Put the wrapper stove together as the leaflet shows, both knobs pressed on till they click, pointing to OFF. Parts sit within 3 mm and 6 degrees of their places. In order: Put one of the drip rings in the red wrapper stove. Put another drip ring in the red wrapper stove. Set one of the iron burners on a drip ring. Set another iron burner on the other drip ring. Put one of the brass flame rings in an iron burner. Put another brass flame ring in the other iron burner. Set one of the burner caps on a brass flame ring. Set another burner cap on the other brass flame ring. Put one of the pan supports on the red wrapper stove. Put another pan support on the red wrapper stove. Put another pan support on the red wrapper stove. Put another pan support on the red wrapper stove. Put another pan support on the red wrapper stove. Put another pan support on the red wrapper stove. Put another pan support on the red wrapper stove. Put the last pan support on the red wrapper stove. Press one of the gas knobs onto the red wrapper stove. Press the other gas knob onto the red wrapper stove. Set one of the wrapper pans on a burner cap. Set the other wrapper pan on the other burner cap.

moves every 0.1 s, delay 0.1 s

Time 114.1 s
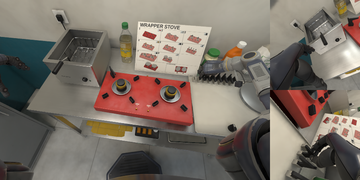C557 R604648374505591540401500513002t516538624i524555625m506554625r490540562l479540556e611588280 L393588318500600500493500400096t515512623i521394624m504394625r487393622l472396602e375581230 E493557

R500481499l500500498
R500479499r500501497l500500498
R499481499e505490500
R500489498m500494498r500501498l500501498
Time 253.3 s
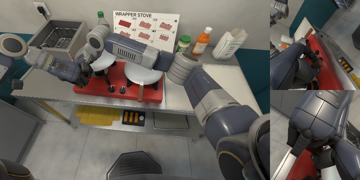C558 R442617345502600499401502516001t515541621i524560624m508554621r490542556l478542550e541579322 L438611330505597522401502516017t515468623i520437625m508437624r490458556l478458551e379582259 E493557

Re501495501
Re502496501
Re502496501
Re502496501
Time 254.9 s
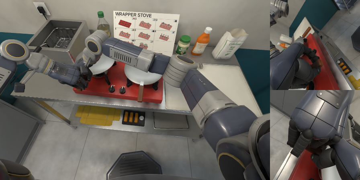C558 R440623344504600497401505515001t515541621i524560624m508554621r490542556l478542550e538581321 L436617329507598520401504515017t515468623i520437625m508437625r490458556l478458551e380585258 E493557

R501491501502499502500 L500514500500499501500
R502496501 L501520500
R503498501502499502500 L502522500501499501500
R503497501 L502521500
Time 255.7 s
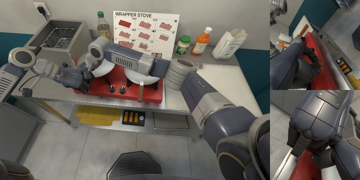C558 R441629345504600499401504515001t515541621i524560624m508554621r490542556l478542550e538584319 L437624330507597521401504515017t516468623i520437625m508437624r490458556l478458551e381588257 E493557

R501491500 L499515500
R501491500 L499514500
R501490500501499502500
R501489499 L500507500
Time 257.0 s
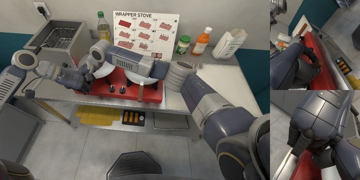C558 R441632345504600499401504515001t515541621i524560624m508554621r490542556l478542550e539585319 L437625330507597521401504515017t516468623i520437625m508437625r490458556l478458551e381589257 E493557

R500477499e501492503 L499501499
R501480500e501493503
Re501495502 L500507500
R501485500e501496501
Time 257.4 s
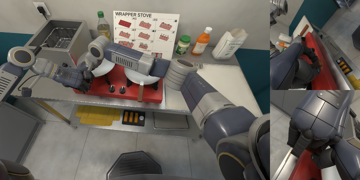C558 R441628345504600499401504515001t515541621i524560624m508554621r490542556l478542550e539584320 L437622330507597521401504515017t516468623i520437625m508436625r490458556l478458551e381588257 E493557

Re501496501
Re501494502
hold
L499509500
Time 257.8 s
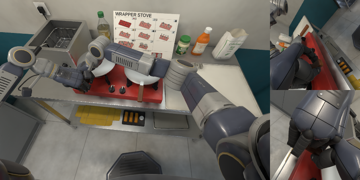C558 R441628345504600499401504515001t515541621i524560624m508554621r490542556l478542550e539584320 L437622330507598521401504515017t516468623i520437625m508437625r490458556l478458551e381588257 E493557

R500488500 L499511500
R500491500500499502500 L499514500
R500492500 L499515500
R500492500 L499515500
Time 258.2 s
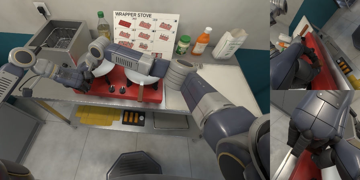C558 R441629345504600498401505515001t515541621i524560624m508554621r490542556l478542550e538584319 L437623330507597521401504515017t516468623i520437625m508437625r490458556l478458551e381588257 E493557

R500491500e500499500 L499515500
R501491499e500499501 L499514500
R501490499e501498501
R501489499e501497501 L500507500
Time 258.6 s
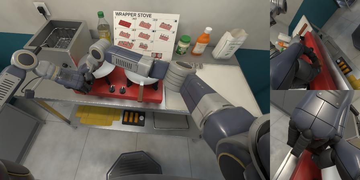C558 R441632345504600498401504515001t515541621i524560624m508554621r490542556l478542550e538585319 L437626330507598521401504515017t516468623i520437625m508436625r490458556l478458551e382590256 E493557

R502490499e501497501 L500505500
R502491499501499501500e501498501 L500504500
Re501498501
Re501497501
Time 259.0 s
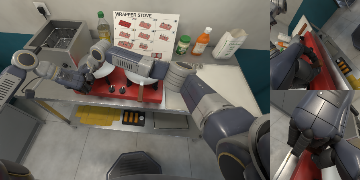C557 R441632345504600498401504515000t515541621i524560624m508554621r490542556l478542550e538586319 L437626330507598521401504515017t516468623i520437625m508436625r490458556l478458551e381589257 E493557

Re500497501
Re500497501
Re501497501
hold
R502501499t505530483i496481492m497489494 Lt504464483i500521492m497519491
R502502499t501511495i499493498m499496498 Lt501487496i500507498m499507498
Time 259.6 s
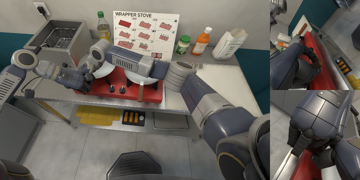C558 R441632345503600498401504515000t515541621i524559624m508553621r490542556l478542550e538586319 L437626330507598521401504515017t516468623i520437625m508437625r490458556l478458551e381589257 E493557

R503502499t500499500i500501500m501501500 Lt500501500i499499500m500499500
R503503500t501498500i501502500m502502500 L500503500499500500500t500502500i499498500m501498500
R503505500t501497500i500503500m501503500 L500502500t500503500i499497500m501497500
R504506501t501496500i500504500m501504500e501498501 Lt500503500i499496500m501497500
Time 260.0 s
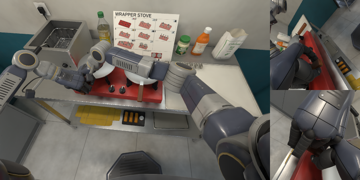C557 R440633345502600498401502514004t515539621i524562624m508555621r490542556l478542550e538586319 L436627331506598520401503514023t515471623i521434626m508434625r490458556l478458551e381590257 E493557

Rt500485502i500513501m501514503r500500503l500498504 Lt500508500i501493500m500493500r500500503l500501504
R502501500t500484503i500511501m500515504r500499504l500499503 L502498499t500507501i502495500m499495500r500501504l500501503
R501500499t500486502m499513503r500498507l501498506 Lr500500505l501502506
R499497500m498507501r500499504l501499502 Li502500500m499500500r500500504l501501503
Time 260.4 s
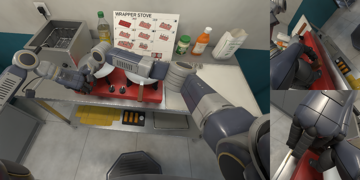C557 R440634345503600499401503514027t515527623i524572625m509567624r490542558l478540553e538586319 L437627331506598520401504514034t515477624i521428626m508428625r490458559l478459553e382590257 E493557

R498494500r500500504l500500502 L501498499m499500500r500500504l500500503
R498491499t500498500m498502500r500500502l500500502 L501495499i501500500r500500502l500500502
R500487499r500500502 L501491499t500499500r500500502
R501483499r500500502 L502486499l501500501e497492503
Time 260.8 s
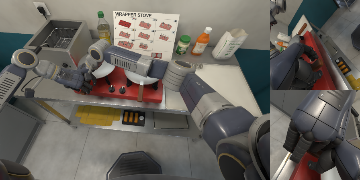C557 R439631345503600499401503514039t515520624i524574625m507574625r490541564l478540557e537585319 L437625331506598520401504514037t515479624i523428626m506428625r490458563l478460558e382589258 E493557

R501481500r500500502l500500502 L502482499l501500501e496489504
R502479499 L501479499r500501501e496489504
R502479499r500499501 L501479499l500501501e497490505
R501483499 L502483498r500501501
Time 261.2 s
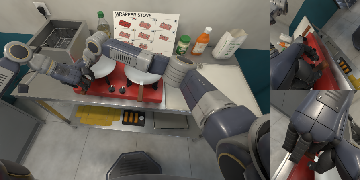C557 R439623346503600499401503514040t515519624i524574625m506574625r490541566l478540559e537581321 L436617331506598520401503514036t515479624i524428626m506428625r490459565l479461559e380585259 E493557

R501488499l501499500 L502488499r500501501
R501493498 L501494499
hold
hold
